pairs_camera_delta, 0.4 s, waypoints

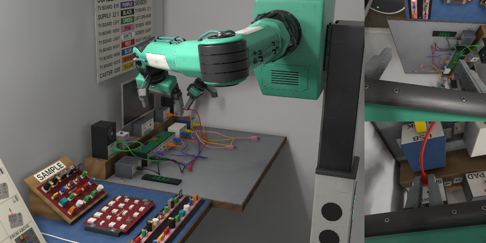R 25 -73 2631, -47 77 43, -38 27 -89, 11. L -58 -43 1578, 14 69 71, -89 -23 40, 110. Base. Camera 803, 1 -96 -29

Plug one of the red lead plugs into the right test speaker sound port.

R: position x=-6 y=+0 z=+2 rotation rx=-0.1 ry=+0.1 rz=-0.3 grip=-11 | L: position x=-1 y=+0 z=+0 | base forward=+0 left=+0 turn_left=+0.0
